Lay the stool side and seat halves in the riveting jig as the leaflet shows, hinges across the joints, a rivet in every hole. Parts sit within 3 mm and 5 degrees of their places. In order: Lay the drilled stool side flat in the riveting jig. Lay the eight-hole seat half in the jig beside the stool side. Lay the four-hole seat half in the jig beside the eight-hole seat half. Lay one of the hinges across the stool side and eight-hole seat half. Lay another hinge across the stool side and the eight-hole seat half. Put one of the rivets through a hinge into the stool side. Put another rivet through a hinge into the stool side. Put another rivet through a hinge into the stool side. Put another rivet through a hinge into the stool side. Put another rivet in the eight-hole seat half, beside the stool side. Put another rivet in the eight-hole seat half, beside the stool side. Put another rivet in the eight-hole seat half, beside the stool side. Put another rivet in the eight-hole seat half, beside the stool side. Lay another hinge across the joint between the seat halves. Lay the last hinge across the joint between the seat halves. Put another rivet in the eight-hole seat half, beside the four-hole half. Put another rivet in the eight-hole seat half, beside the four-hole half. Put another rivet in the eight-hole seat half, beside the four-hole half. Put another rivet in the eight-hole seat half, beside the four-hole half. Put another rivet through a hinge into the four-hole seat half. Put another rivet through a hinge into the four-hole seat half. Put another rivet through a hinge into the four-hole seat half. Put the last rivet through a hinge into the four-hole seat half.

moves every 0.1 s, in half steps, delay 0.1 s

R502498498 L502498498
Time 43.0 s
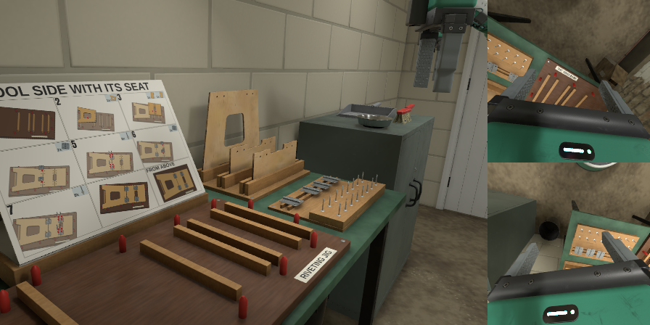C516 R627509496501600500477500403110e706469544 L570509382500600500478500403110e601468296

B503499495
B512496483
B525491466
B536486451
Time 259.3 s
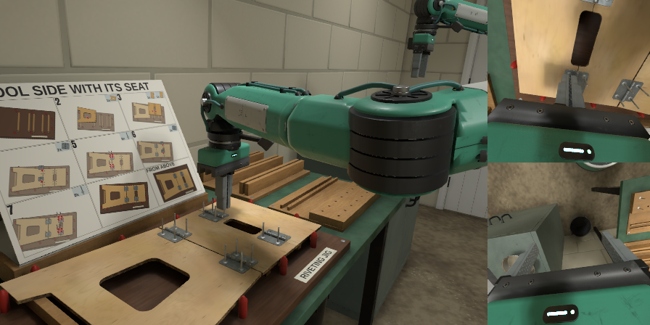C516 R645509552501600500441500419110e735469566 L493575419500600500442500419016e544520341

hold
hold
L502478498
L506458503500500500504
L532456523e495484508
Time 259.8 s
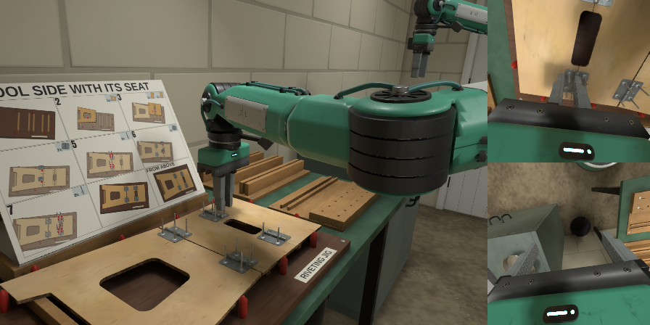C516 R645509552501600500441500419110e735469566 L493573419500600500442500419020e544519341

L562470548e492490517
L583486564e492498523
L588496570
L590500572
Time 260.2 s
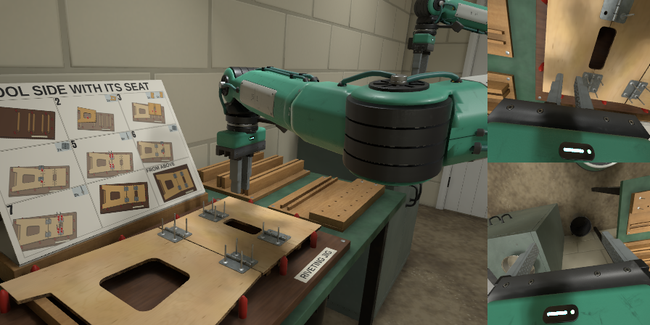C516 R645509552501600500441500419110e735469566 L506568429500600500442500419020e543518345

L590502572
L590502572
L590502570
L592502570e489506561
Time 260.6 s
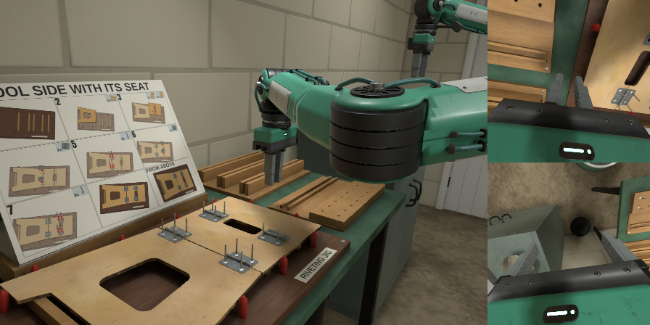C516 R645509552501600500441500419110e735469566 L524568444500600500442500419020e540521355

L592502570
L590502570
L588502570
L590502570
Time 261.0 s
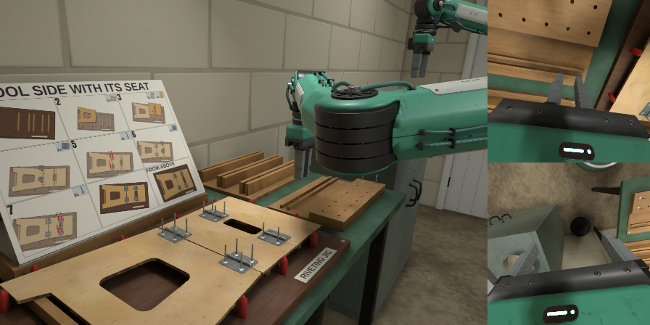C516 R645509552501600500441500419110e735469566 L543569460500600500442500419020e539523369

L588500570
L588502570
L590502570e510506591
L590502568
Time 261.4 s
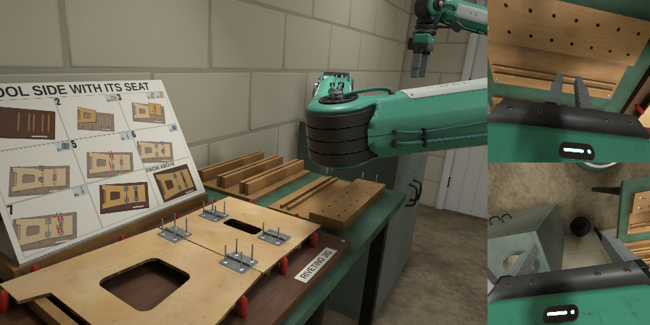C516 R645509552501600500441500419110e735469566 L562570475500600500442500419020e540525387

L588500568
L588502568
L585504566
L569512554
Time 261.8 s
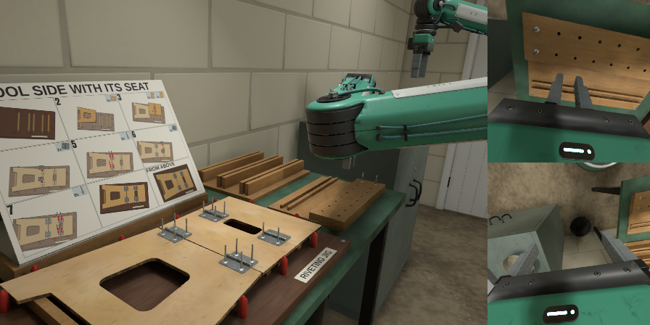C516 R645509552501600500441500419110e735469566 L580570490500600500442500419020e545527407

L551524539
L530534521
L515538507e509516511
L504530500
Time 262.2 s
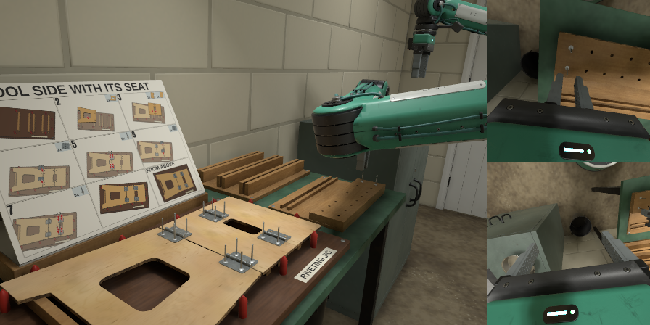C516 R645509552501600500441500419110e735469566 L590576497500600500442500419020e549531414

L500520498
L500510498
hold
hold
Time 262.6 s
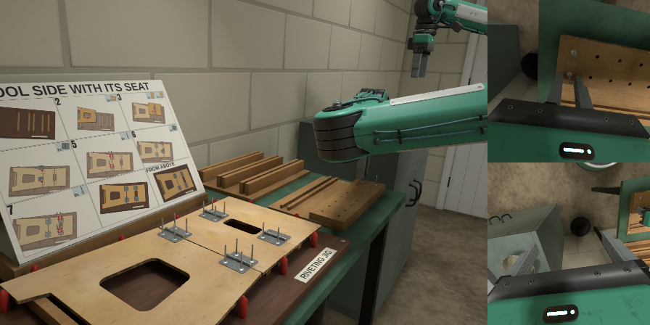C516 R645509552501600500441500419110e735469566 L590580497500600500442500419020e549532414

hold
hold
L498498496
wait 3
L500498496500500500480
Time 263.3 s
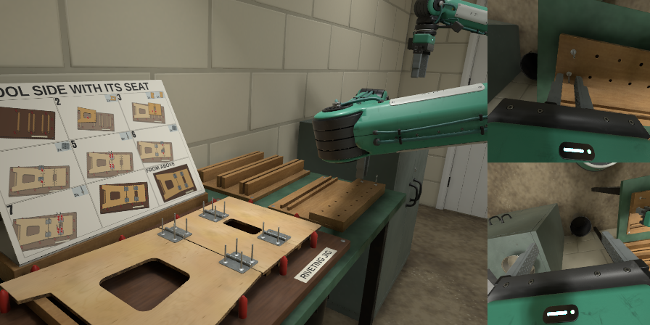C516 R645509552501600500441500419110e735469566 L590580497500600500442500419020e549532414

hold
hold
hold
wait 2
L500492498
